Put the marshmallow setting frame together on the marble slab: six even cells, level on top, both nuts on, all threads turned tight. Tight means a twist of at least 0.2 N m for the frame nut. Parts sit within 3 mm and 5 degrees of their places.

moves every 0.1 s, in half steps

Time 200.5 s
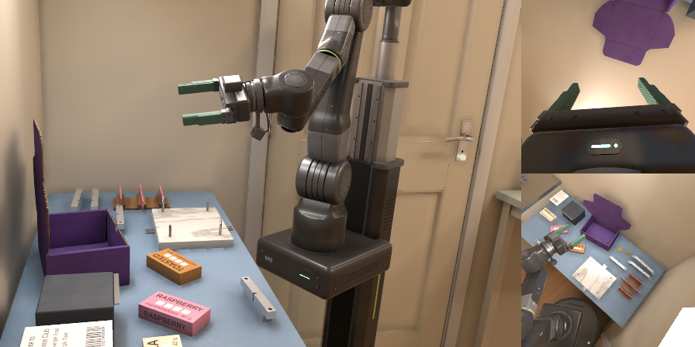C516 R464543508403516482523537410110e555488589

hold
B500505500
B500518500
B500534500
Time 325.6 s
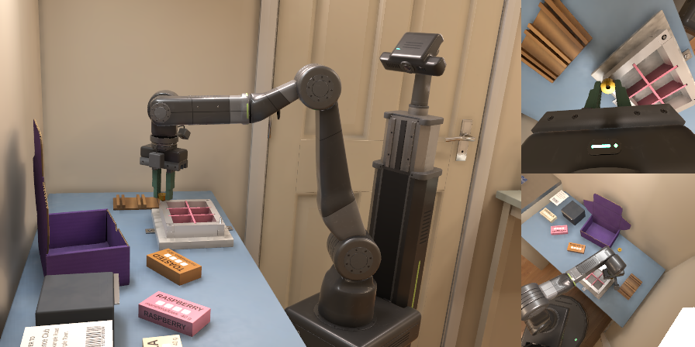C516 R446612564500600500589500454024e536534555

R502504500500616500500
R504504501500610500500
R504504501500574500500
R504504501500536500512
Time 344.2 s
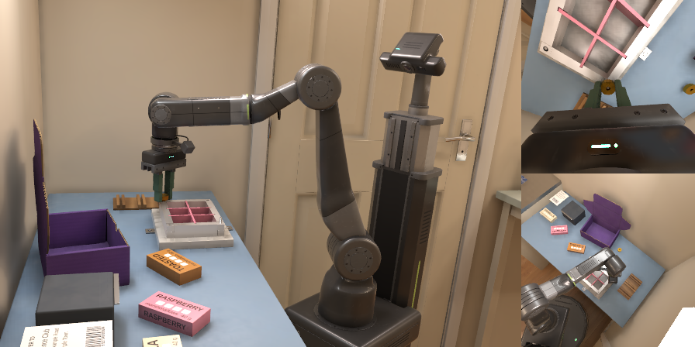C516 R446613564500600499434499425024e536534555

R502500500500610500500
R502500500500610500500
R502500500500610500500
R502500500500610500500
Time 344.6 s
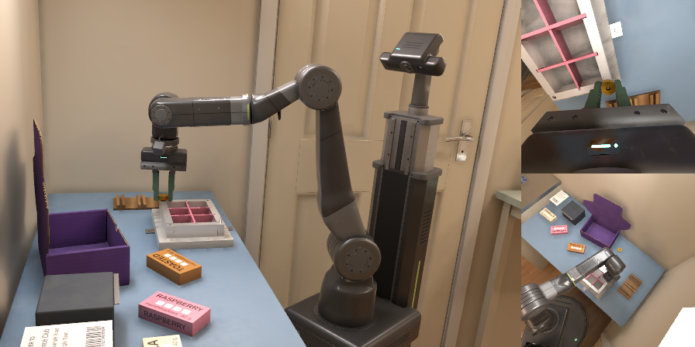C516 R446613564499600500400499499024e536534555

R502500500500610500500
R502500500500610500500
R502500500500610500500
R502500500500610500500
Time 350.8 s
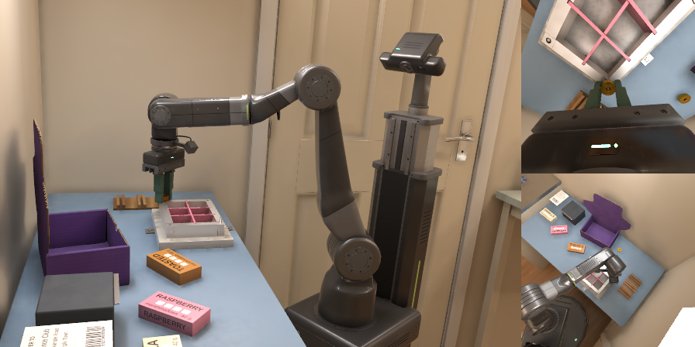C516 R446614564500600499449499414024e536534555

R502498500500592500500
R502498500502608500500
R502498500502610500500
R502498500500612500500
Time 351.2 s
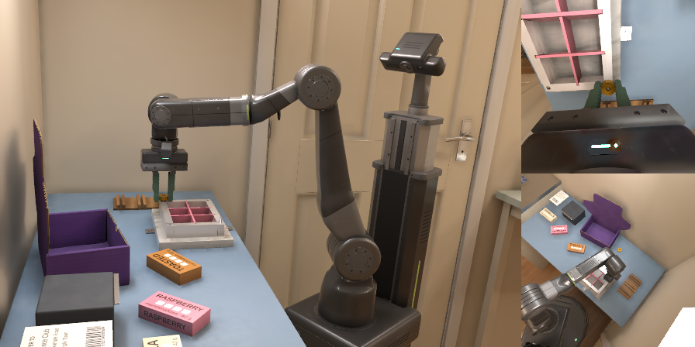C516 R446614564500600500402500479024e536534555

R502498500500610500500
R502498502500610500500
R502498500500610500500
R504498501500610500500
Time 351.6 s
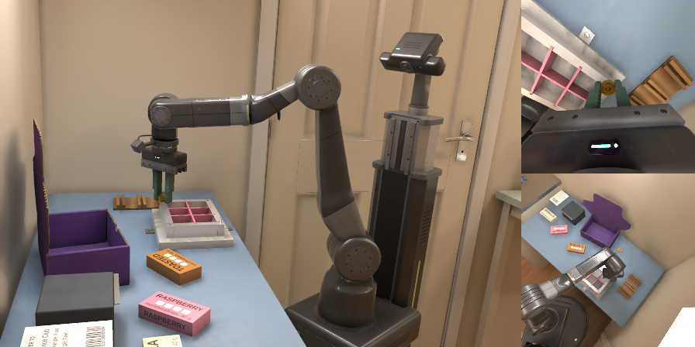C516 R446614564500600500419500558024e536534555

R504498501500610500500
R504498501500610500500
R504498501500610500500
R504498501500610500500
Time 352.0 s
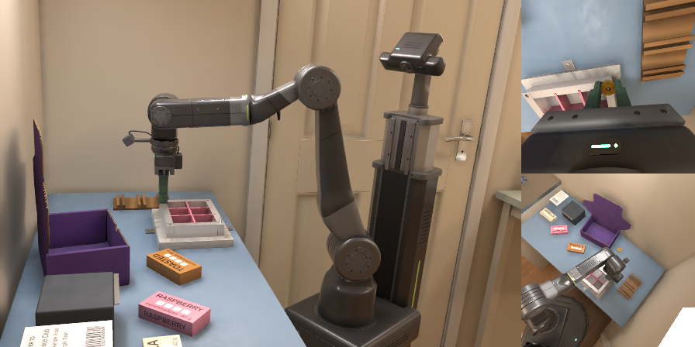C516 R446614564500600500489500599024e536534555

R504498501500612500500
R504498501500612500500
R504498501500610500500
R504498501500610500500
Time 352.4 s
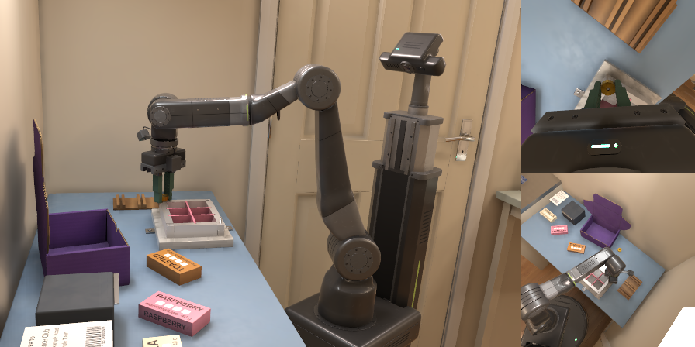C516 R446614564500600500567500575024e536534555

R504498501500610500500
R504498499500610500500
R504498499500610500500
R504498499500610500500
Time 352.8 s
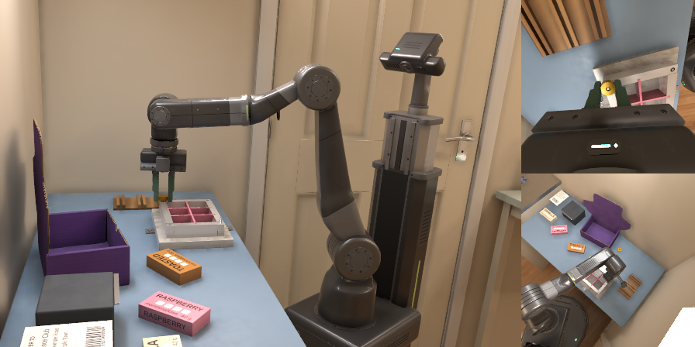C516 R446614564500600500600500501024e536534555

R502498498500608500500
R502498498500590500500
R502498498500570500500
R502498498500564500500
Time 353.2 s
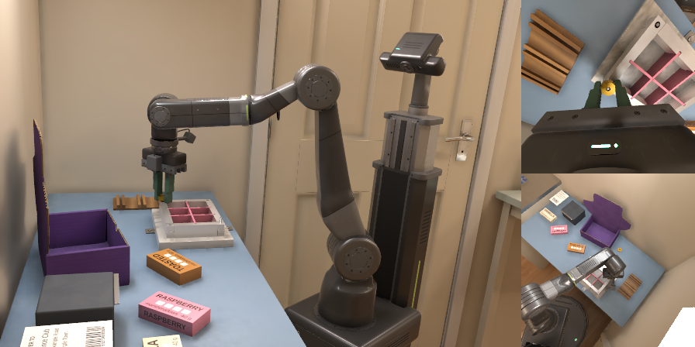C516 R446614564501600500581500441024e535534555

R502498498500562500500
R502498500500562500500
R502498500500558500500
R502498500500538500500
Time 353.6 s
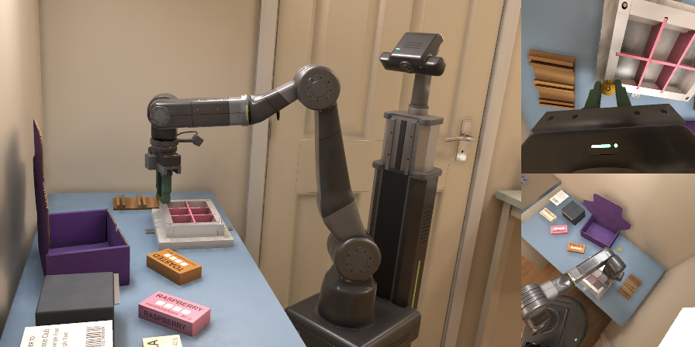C516 R446614564501600500550499413024e535534555

hold
hold
R502498498500504502512
hold
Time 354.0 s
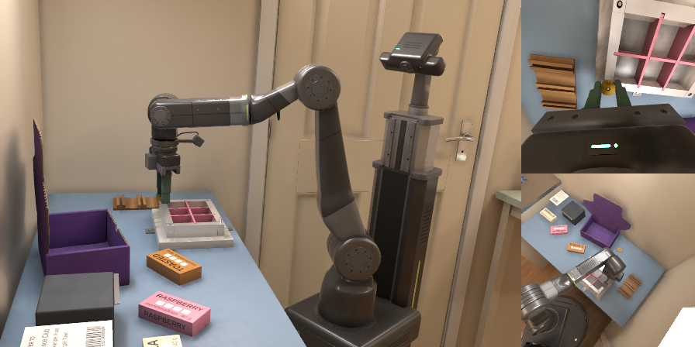C516 R446614564500600500548500412024e536534555

hold
hold
hold
R502500500
hold
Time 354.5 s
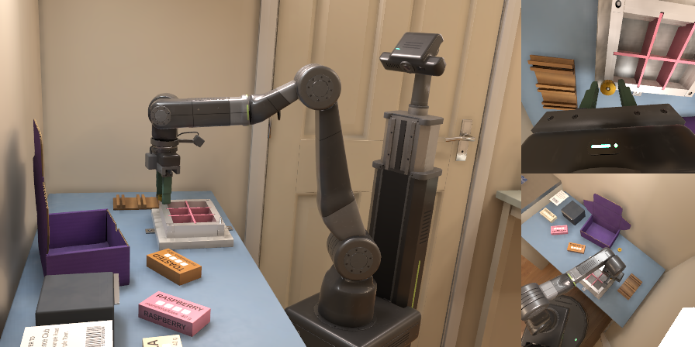C516 R446614564500600500547500412036e536534555

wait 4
R500500498
hold
hold
R502500500
hold
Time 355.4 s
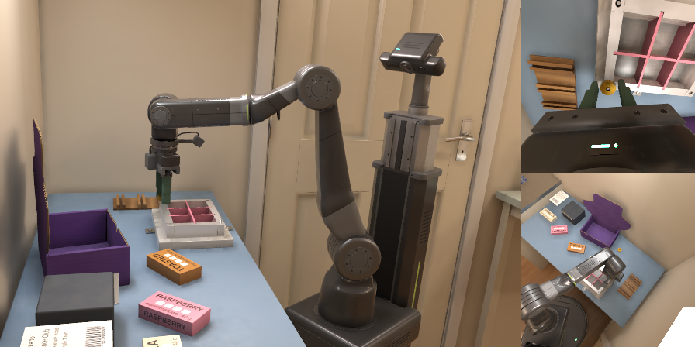C516 R446614564500600499547500412036e536534555

R502494500500500500512
R502484500
R499470496500496500500
R493462493500490500500
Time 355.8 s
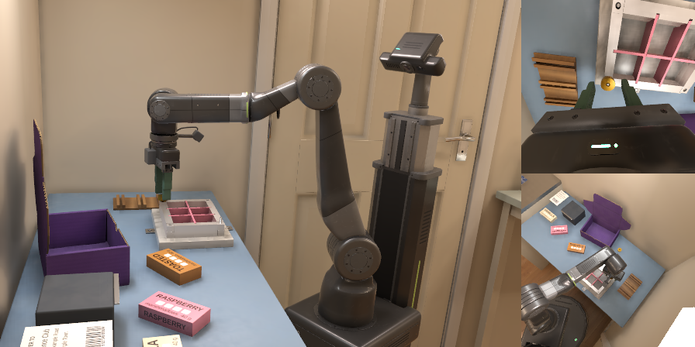C516 R446610564500600499549499413048e536534555

R483468483500476500500
R470484473500458500500
R456496460502442500500
R445500453500430500500
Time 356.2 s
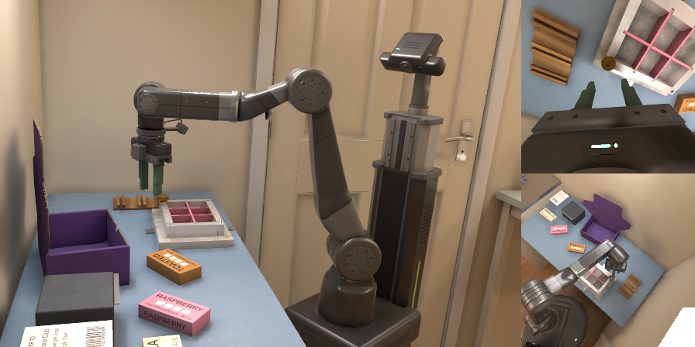C516 R438607557501600500576500435048e530536553

R442500448500424500500
R442500448500422500500
R440498448500422502500
R440498448500422500500
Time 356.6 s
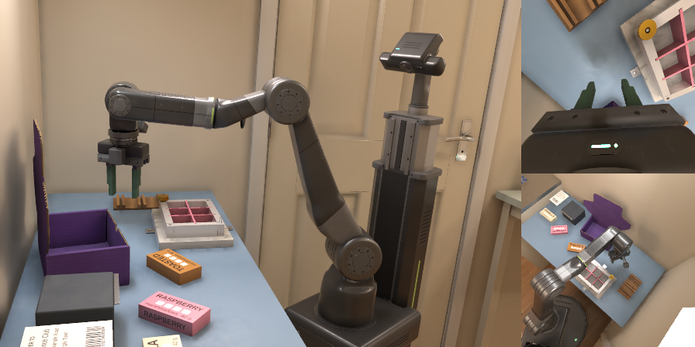C516 R424607546500600500599500489048e518542548

R440500448500422500500
R439502450498422500500
R445504453498428502500
R452510456500434502500
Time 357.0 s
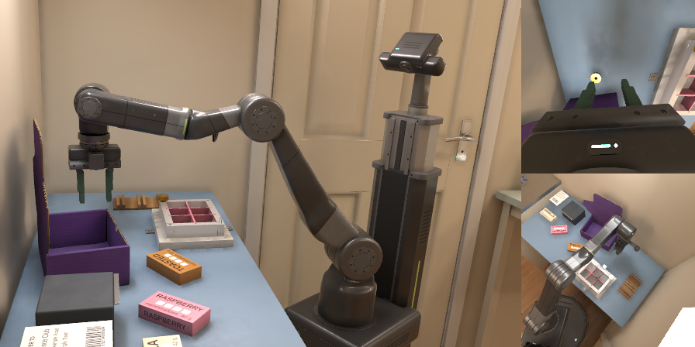C516 R410608535500600500590500544048e504552542

R465512466500448500500
R475510478500466500500
R487504490500482502500
hold
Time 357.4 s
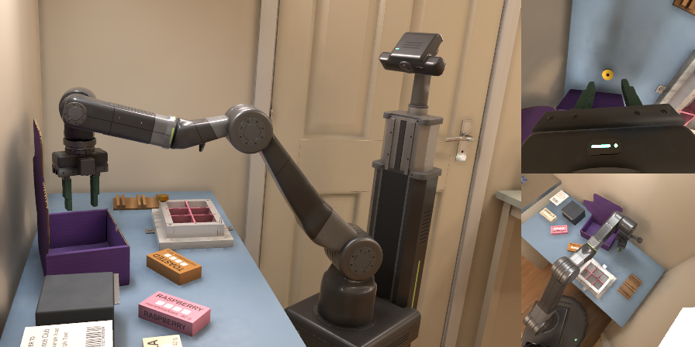C516 R405610531500600501577500563048e498558538

R502498500
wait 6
R504496501
hold
hold
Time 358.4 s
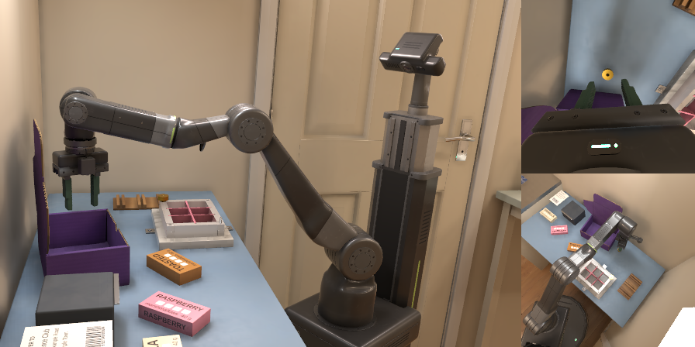C516 R406610531500600500578500563048e498558538

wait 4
R502512500
R502528498
R502542498
R504548499
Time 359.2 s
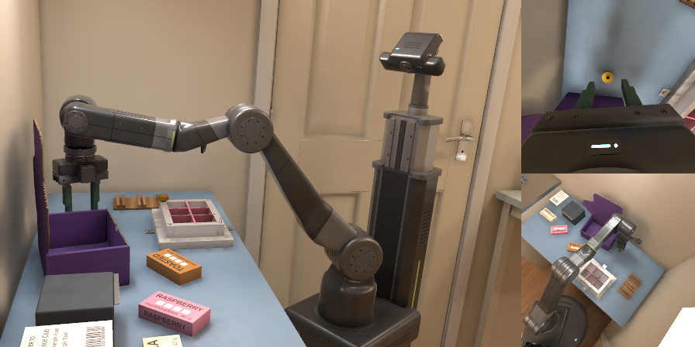C516 R405614531500600500578500563048e498558538

R504548501498500500500
R504540501
R502528500
R502514498
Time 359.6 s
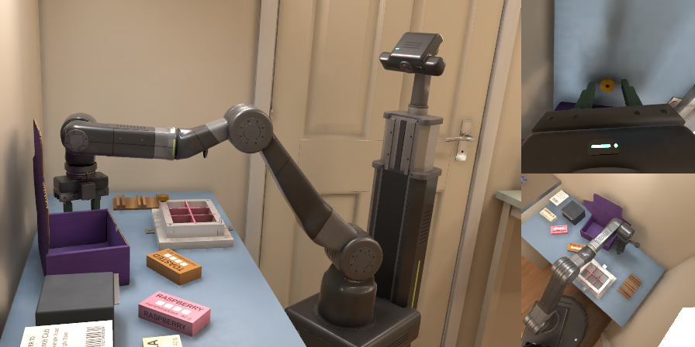C516 R406625531500600500578500563048e498558538

R502506498
hold
hold
R502496500500500500460
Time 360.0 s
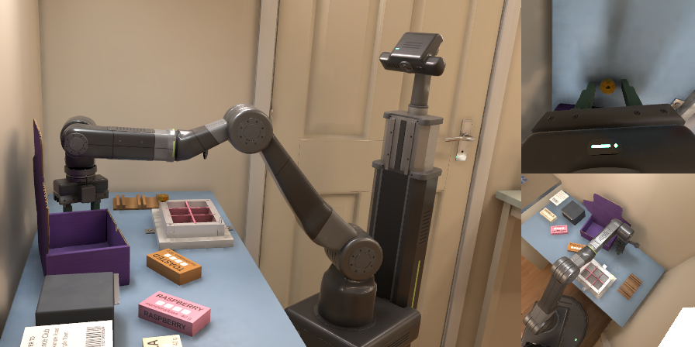C516 R406626530500600500578500563048e497558538

R502496500500500500460
R504498501500500500460
R504498501500500500460
R502498500500500500475
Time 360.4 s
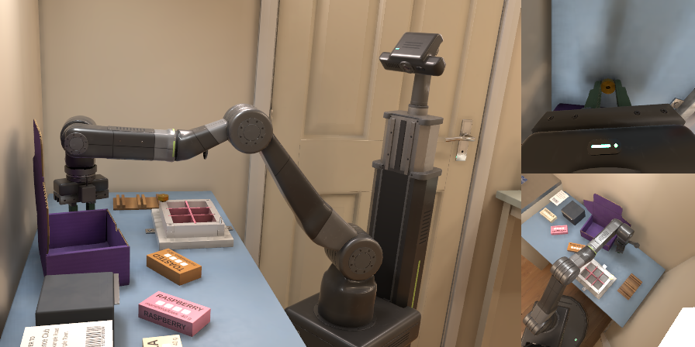C516 R406626531501600500578500563024e498558538

hold
hold
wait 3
R502486500
R504470501
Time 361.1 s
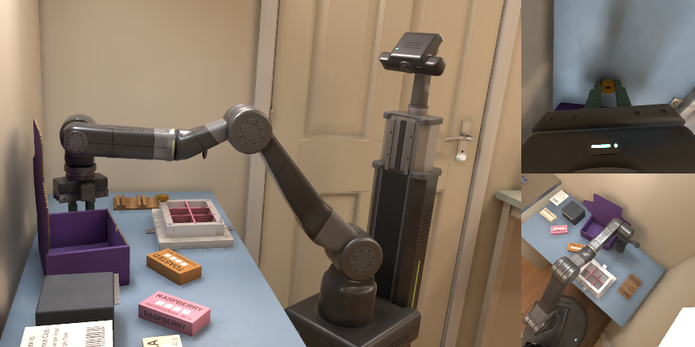C516 R406624531501600500578500563024e497558538

R506448501500498502500
R508430501500494502500
R522424504500484500500
R537430508500470498500
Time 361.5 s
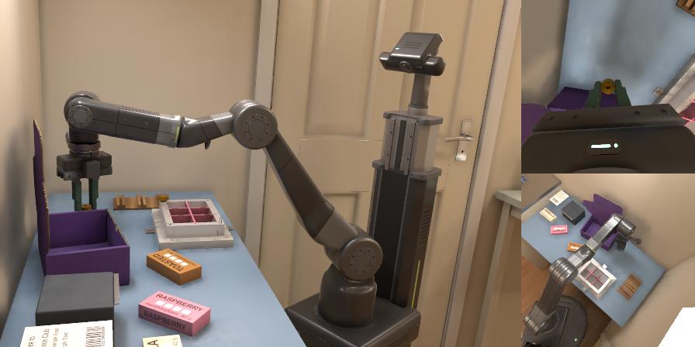C516 R409610531500600500571500570024e500556539

R557448513500452500500
R572470516500440500500
R583484515500432500500
R587494514502428500500
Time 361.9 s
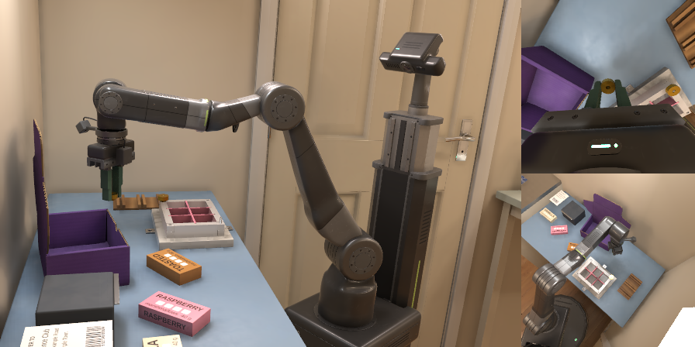C516 R424604534500600500532500595024e514545542

R589498512502426500500
R589498511500426498500
R590498509500426498500
R590498505500424500500
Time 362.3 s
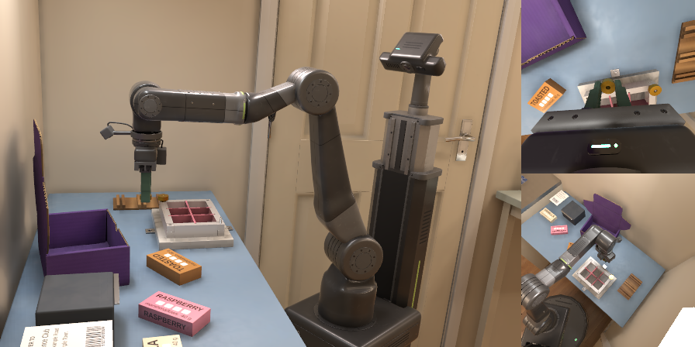C516 R444604536500600500476500597024e533535546

R591496501500424500500
R591496501500426500500
R589498498500426498500
R588498494500426498500
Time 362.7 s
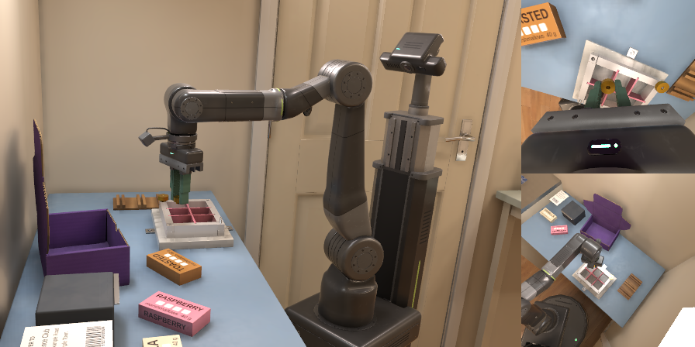C516 R461604536500600500432500573024e551530551

R589500490500426500500
R587504490500428500500
R577510488500434500500
R565514488500446498500
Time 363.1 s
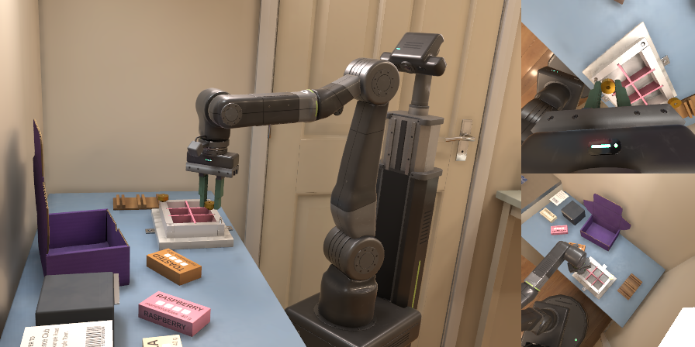C516 R481606534499600500403499523024e567528556

R546514491500462498500
R527510494500476500500
hold
hold
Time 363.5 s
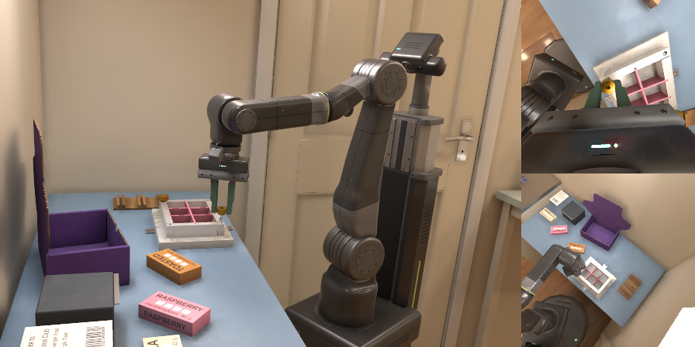C516 R486608533500600500400500508024e572528559

hold
R502500500
hold
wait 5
R498500500
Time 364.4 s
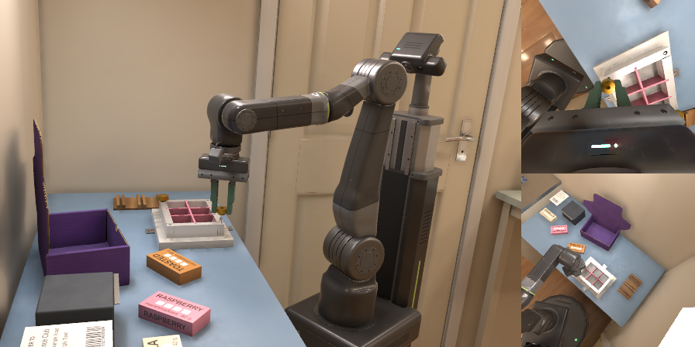C516 R486608533500600500400500509024e572528559

hold
hold
hold
R500502498
R498506498
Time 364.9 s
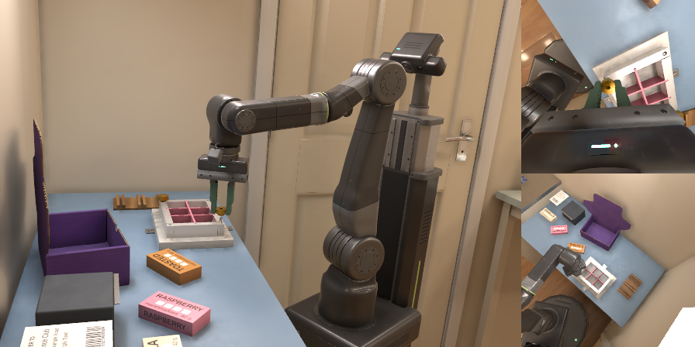C516 R485608532500600500400500509024e572528558

R498508500
R500508500
R500508500
R500508500
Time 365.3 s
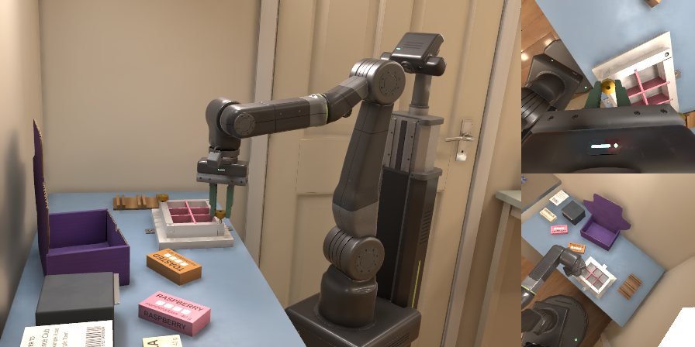C516 R485610533500600500400500509024e571528558

R500508500
R498512498
R498510498
R498510498
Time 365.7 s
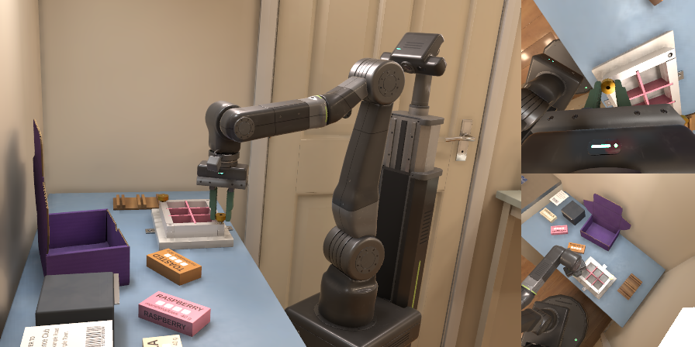C516 R486612533500600501400500509024e570528558

R498508500
R500500500500500500500
R498500500
hold
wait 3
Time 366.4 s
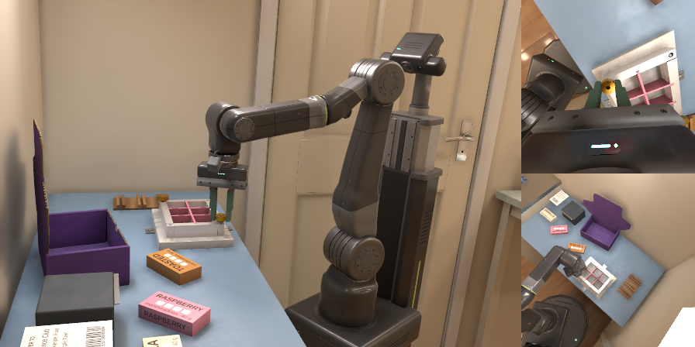C516 R486612533500600501400500509024e570528558

R498500500498546502500
R498500500498594502500
R498500500500612500500
R498500500500614500500
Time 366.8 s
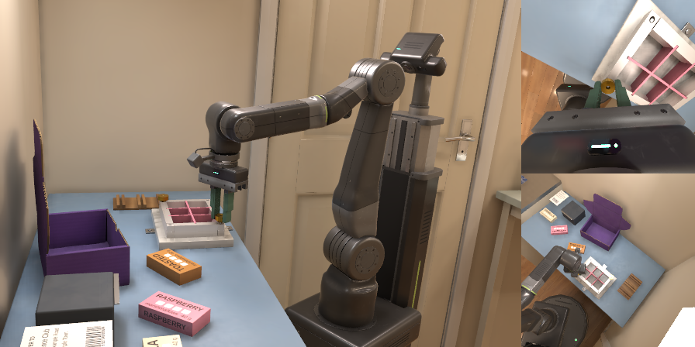C516 R486612533500600500427500568024e570528558

R498500502500616502500
R498500502500616500500
R498500502500614500500
R498500502500614502500
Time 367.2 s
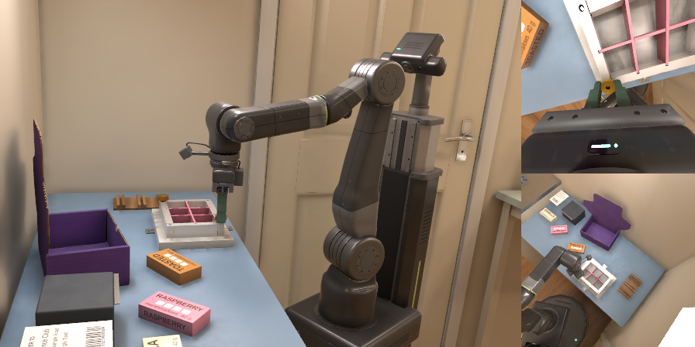C516 R486612532500600500504500600024e571528558

R500500502500614500500
R500500502500616500500
R500500502502616500500
R500500502502614500500
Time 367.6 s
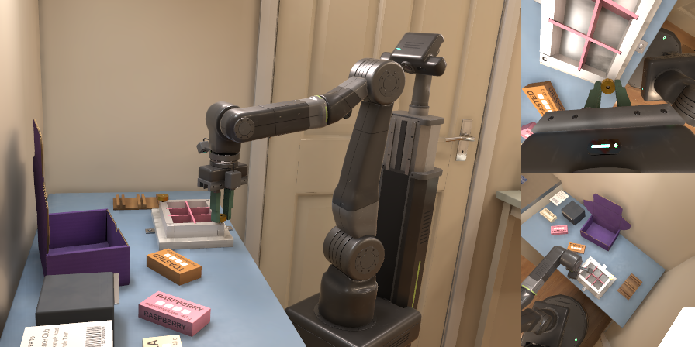C516 R486612532500600500578500562024e571528558

R502500502500614500500
R502500502500614500500
R502500502502614500500
R502500500502616500500
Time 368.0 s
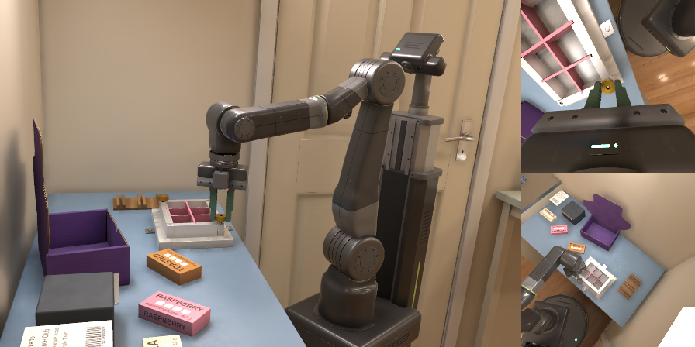C516 R486612532500600500598500482024e571528558

R502500500500616500500
R502500500500608500500
R502500500500572500500
R502500500500534500512
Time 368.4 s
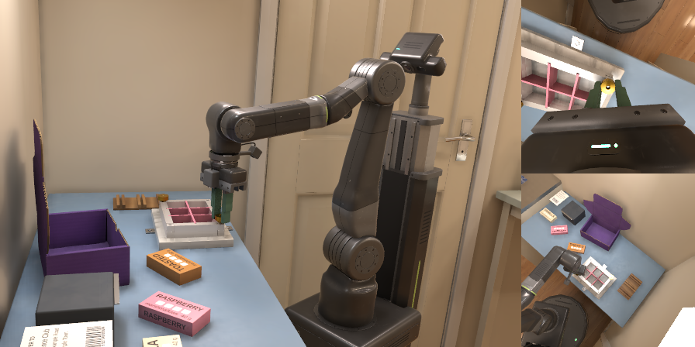C516 R485612532500600500567500426024e571528558

R502500500500512500500
R502500500500504500500
hold
hold
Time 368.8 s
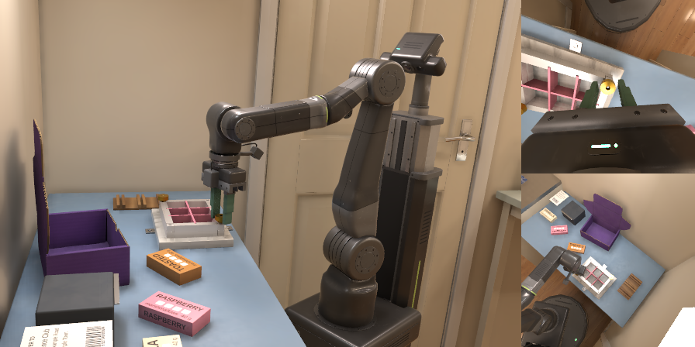C516 R486613532500600500564500423036e571528558

hold
R500500500500492500500
R500500500500454500500
R502500500500412500500
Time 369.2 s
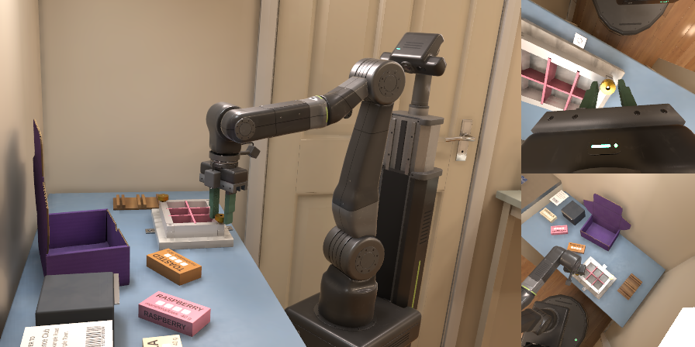C516 R486613532500600500581500441036e571528558

R502498500500392500500
R500498500500390500500
R500500500500390500500
R500500500500390500500
